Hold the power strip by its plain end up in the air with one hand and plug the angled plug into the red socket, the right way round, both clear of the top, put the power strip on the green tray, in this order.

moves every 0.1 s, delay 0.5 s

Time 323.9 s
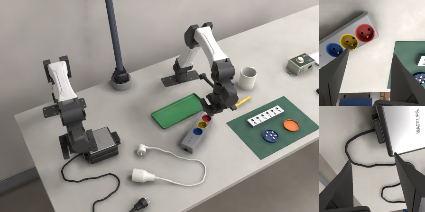C546 R425796478500600502593499537075 L562797532499600500593500537075

hold
L498501496499502500500
L495503489498506500500
L489505482496512500500
L482508474495519501500
L477510468494524501500
L476510464494527500500
L475510462494528500500
L473509462494528500500
L472509461494528501500
L471508462494528500500
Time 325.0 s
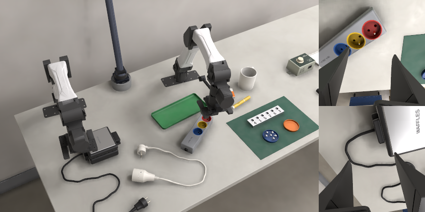C546 R425796478500600502593499537075 L558798527499600497597502523075

L472508462494528500500
L473509465494527500500
L477508470494523501500
L482507476496518501500
L488505484497512501500
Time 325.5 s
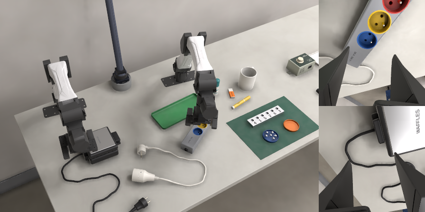C546 R425796478500600502593499537075 L548802512496599490599502483075

hold
L495503495
hold
L497503496500502500500
L497507498501501500500
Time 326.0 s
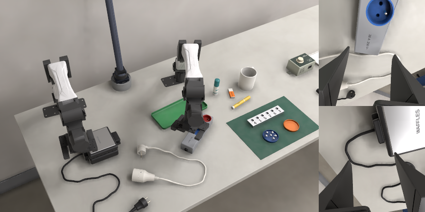C546 R425796478500600502593499536075 L539804501492598485588500453075

L495513500503499501500
L495520502504498501500
L495527502505497500500
L495531502506497499500
L495534501507497498500
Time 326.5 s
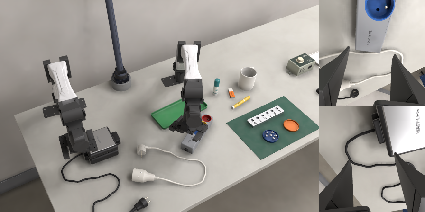C546 R425796478500600502593499537075 L538805500491598484587500450075

L496532500506498498500
L497529498505499497500
L498523497504500497500
L499519497504500498500
L499513497
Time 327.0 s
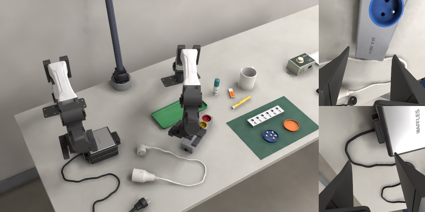C546 R425796478500600502593499537075 L537812500492599489588502453075

L499507498501500499500
L499503498500500499460
L499503498500500499460
L499504498500500499460
L499504499501500499490
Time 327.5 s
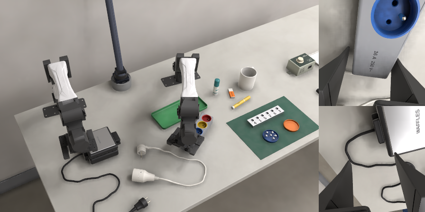C546 R425796478500600502593499537075 L537821500495600495589502454075

L499503499501500499490
L499503499500500499490
hold
hold
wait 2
R506500502498496501469 L499494502501500499500
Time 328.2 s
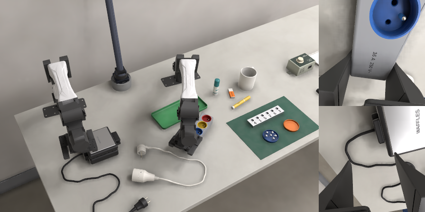C546 R425796478500600502593499537075 L537822499495600495589502454058

R514500504496491502460 L500484505502500498500
R526499506494485503462 L501474511504499497500
R538496509493479503500 L501466515504497496500
R548495511492475503500 L503464519504491496500
R553496512492473504500 L504463521504485497500
R556496512491472504500 L503464524503477499500
R556498514491471505500 L501466525502472501500
R553500517493471507500 L503468525501468501500
R551500517493471507500 L504470526502467501500
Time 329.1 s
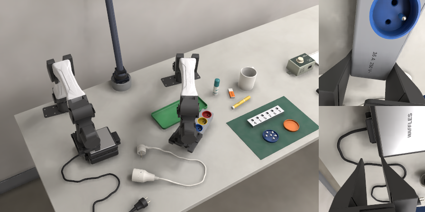C546 R433797479498600497587503549030 L537817502496600499589503455058

R552500516493471507500 L504473527503467501500
R554501515492471506500 L503476527503468501500
R556508514492472505500 L503478525502468501500
R557517512492473504500 L504479522501468501500
R550528513493475505500 L504479521500467502500
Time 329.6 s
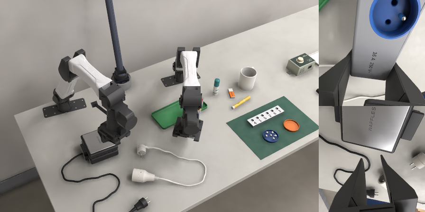C546 R455795486496599484560515578030 L537807510496600503599505485058

R543534513493477505500 L503480521500467502500
R532531510495481505500 L502481523501467503500
R523525507496486504500 L501483524501467503500
R512519505 L501485525502467503500
L500486525502468503500
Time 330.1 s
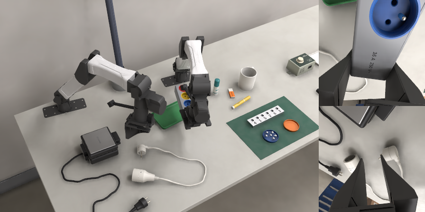C546 R478797492498596472523528593030 L539800518493600503595505531058

L500486525502468504500
L500486525502468504500
L499487524502468504500
L498488521501470504500
L498490518501476504500
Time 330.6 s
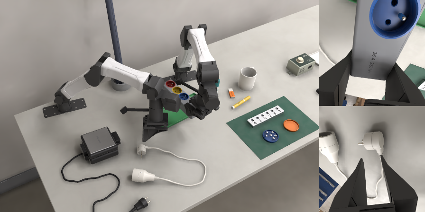C546 R492806496502594465499535594030 L541795527491600501570506572058

L498492513500482503500
L498494508
L497495505499494503500
hold
L496495501
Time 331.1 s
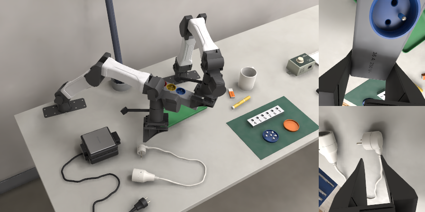C546 R492807496502594465499535594030 L542791536489599500531503595058

R500508500
R504511501500498501500
R508513502501497500500
R513519502
R514525502502497500500
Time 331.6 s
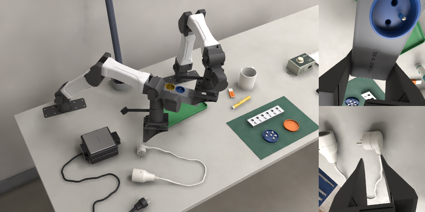C546 R492807496502594465499535594030 L543791539488599500516502599058

R515527500
R514525499
R509524497501499499500
R504523497502499500500
R501520498
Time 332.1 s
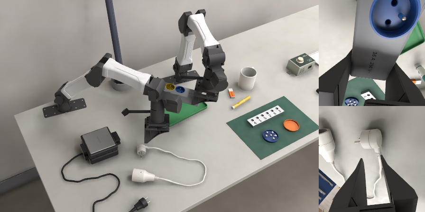C546 R494809496503594465498535594030 L543791539488599500516502599058

R499518499
R497515499501500502500
hold
hold
hold
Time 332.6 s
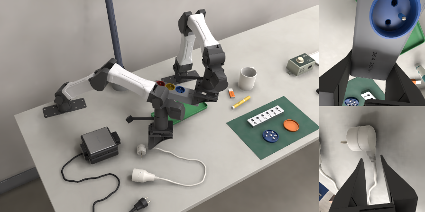C546 R497818495504594466497534594030 L543791539488599500516502599058

R497505499
R496501499
R496500499
R496500499
hold
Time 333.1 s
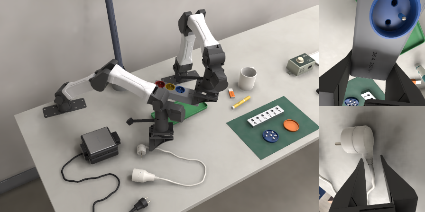C546 R498821495504594467497533594030 L543791539488599500516502599058

R498500498501499500470
hold
hold
hold
hold
hold
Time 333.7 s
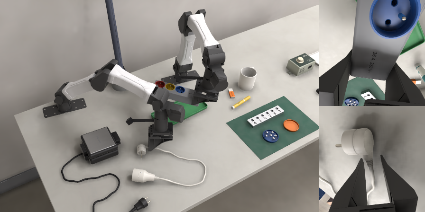C546 R497821495503594467496533594030 L543791539488599500516502599058

R499491500 L497496500498499501500
R500482500501501498500 L497498499498499500500
R501469501503503496500 L498498500498498499500
R503458502505507492500 L499497500498498498500
R503449504508511488500 L499496500498498498500
R502446505511515484500 L498496499498498498500
R501445508514518482500 L497497500498498498500
R502445509515519480500 L497496500497498498500
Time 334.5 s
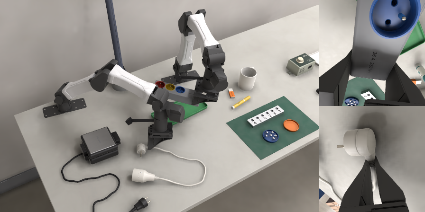C546 R496820495503595468496532595010 L543791539488599499516502599058

R503446511516520480500 L497496500497498498500
R503448512516520479500 L498495500497497498500
R504452514516521479500 L498496500497497498500
R504454515516521479500 L498496499
R505457516516520479500 L497496499498499499500
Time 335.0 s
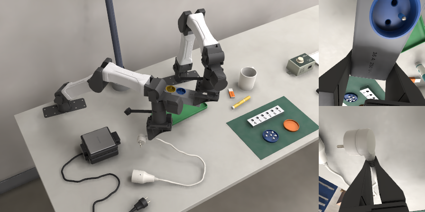C546 R497804497513597480515518597010 L544791539493600498513503599058

R505460516516520479500 L497496499498499499500
R505464517516520479500
R504466518516520479500
R505469520516520479500
R506472523516520479500
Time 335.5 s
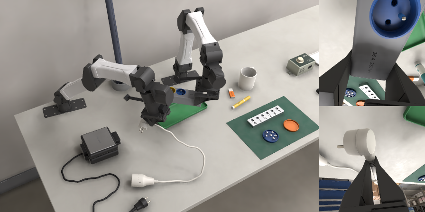C546 R499789502533594495541491591010 L544791539497600496510504599058

R507474526517519479500
R507476527517519479500
R507477527516519478500
R506480529515520478500
R506482532516519478500
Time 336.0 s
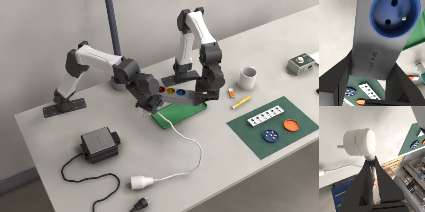C546 R502774510560580503558454567010 L544791538499600496510504599058

R506484533516519479500
R507487537515518480500
R506490540513517481500
R504492537511513484500
R502493530508510487500
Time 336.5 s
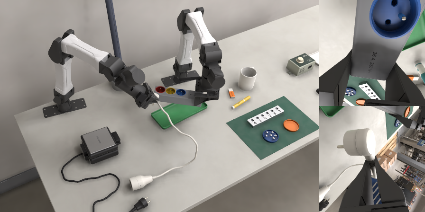C546 R505768521580560499557425535010 L544791538499600496510504599058

R501492518
hold
hold
hold
R500493501499499495500
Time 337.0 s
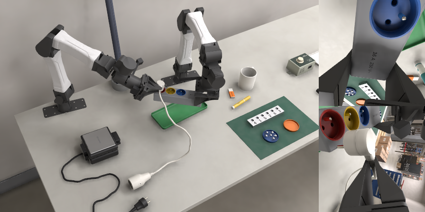C546 R507766536590541487542409504010 L544791538499600496510504599058

R500495500499498494500
R501498500499496493500
R502499500498495492500
R502502498498495492500
R502505497499496493500
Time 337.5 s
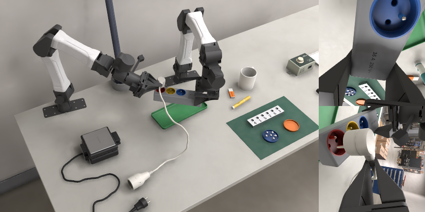C546 R507766540591538485538408499010 L544791538499600496510504599058

R502507498
R502505499
R502502499
R501499499
hold
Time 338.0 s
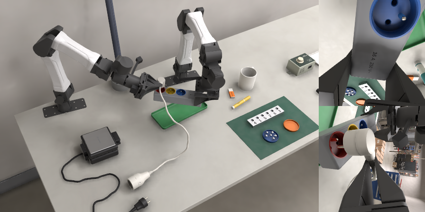C546 R507767540594531489532405502010 L544792538499600496510504599058

hold
R500497500499501497500
R499496501499502496500
R498497500499503496500
R497497500499504496500
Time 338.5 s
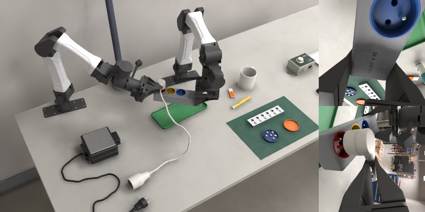C546 R508770540595529491530405502010 L544792538499600496510504599058

R499500501500503497500
R500504500500502498500
R501505498
R500507498
R501507499
R500507499
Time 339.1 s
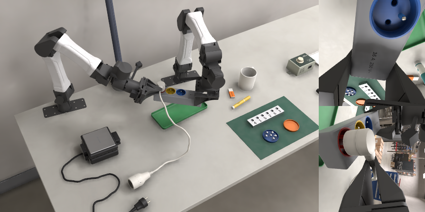C546 R507772540595529488530404502010 L545792538499600496510504599058

R500507498
hold
hold
hold
R500506499501500501517
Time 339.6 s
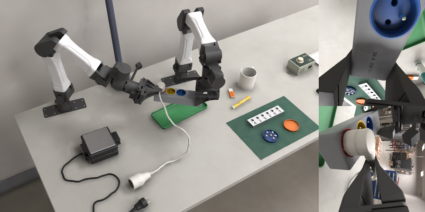C546 R507773540595527487527404502010 L545792538500600496509504599058

hold
hold
hold
hold
hold
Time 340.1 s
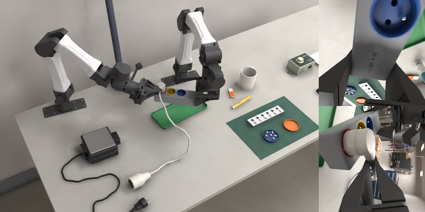C546 R507773540595527486527404502014 L545792538500600496509504599058

hold
hold
R495503500
R489501501501500500506
R481498501501500497500
